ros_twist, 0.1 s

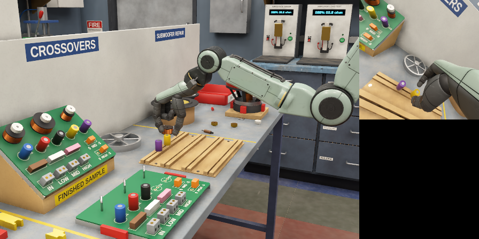R 618 342 920, 5 2 -100, 90 44 6, 17, tips 19 31 149, 20 82 150, 8 53 89, -13 48 80. Base. Camera -332 948 1279, 79 -54 -28, -56 -83 0

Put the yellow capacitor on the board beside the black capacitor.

twist: {linear: {x: 0.033, y: -0.001, z: -0.076}, angular: {x: 0.00, y: 0.00, z: 0.00}}
gripper: {position: 0.016}
thumb: {thumb_x: 0.000, thumb_y: 0.000, thumb_z: 0.000}
index: {index_x: 0.000, index_y: 0.000, index_z: 0.000}
middle: {middle_x: 0.000, middle_y: 0.000, middle_z: 0.000}
ring: {ring_x: 0.000, ring_y: 0.000, ring_z: 0.000}
cmd_vel: {linear: {x: 0.000, y: 0.000}, angular: {z: 0.00}}
